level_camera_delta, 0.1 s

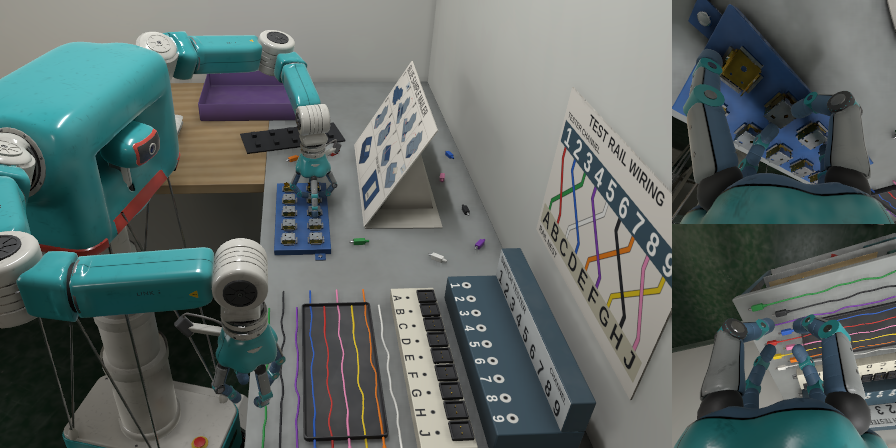R -111 703 580, -1 100 1, 83 0 56, 33, tips 0 -23 123, 22 0 123, 0 23 123, -23 0 123. L -44 840 1298, 0 100 0, 100 0 8, 24, tips 0 19 111, 80 0 120, 0 -18 112, -79 0 120. Base. Camera 870, 1 58 82, 100 -2 0

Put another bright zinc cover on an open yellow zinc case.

R500500500500500500501t500500500i500500500m500500500r501500500 L500501500500500500485t500498500i500500500m500501499r500500500 B500500500
